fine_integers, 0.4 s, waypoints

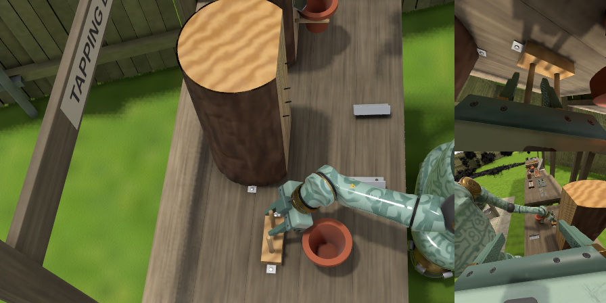R 464 -96 532, -17 91 -37, 98 20 5, 110. L 579 425 68, 58 26 -77, -42 91 0, 44. Base. Camera 370 871 1384, 25 -41 -88, -95 -27 -14
46442,-9589,53234,-12830,-16315,-9217,11000,57906,42531,6765,-5229,24023,1865,4433,0,0,0

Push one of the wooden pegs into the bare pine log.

46411,-9583,53244,-12825,-16317,-9222,11000,57939,42570,6708,-5225,24015,1860,433,0,0,0
